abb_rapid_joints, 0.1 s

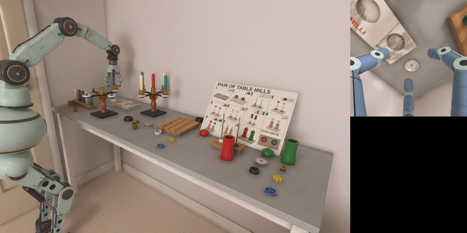R joints -3 39 71 1 63 -112, 586 42 158, -3 3 -100, -42 91 4, 70, tips 0 -43 146, 37 22 147, -37 21 147. Torso joints 266. Base. Camera -344 -1303 475, 73 59 -33, 63 -77 3
MoveAbsJ [-3.3,38.7,71.0,1.5,63.5,-112.5], vmax, fine, tool0;
g_MoveTo 70.0;
Set_thumb [0.0,-43.0,146.2];
Set_index [37.4,21.5,146.9];
Set_middle [-37.2,21.3,146.5];
Set_torso [266.0];
Set_base [0.0,0.0,0.0];

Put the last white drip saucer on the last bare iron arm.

MoveAbsJ [-7.4,44.9,66.2,-0.2,60.9,-118.2], vmax, fine, tool0;
Set_thumb [0.0,-42.2,146.2];
Set_index [37.3,21.4,146.9];
Set_middle [-37.5,21.9,146.2];
Set_base [0.0,0.1,0.0];
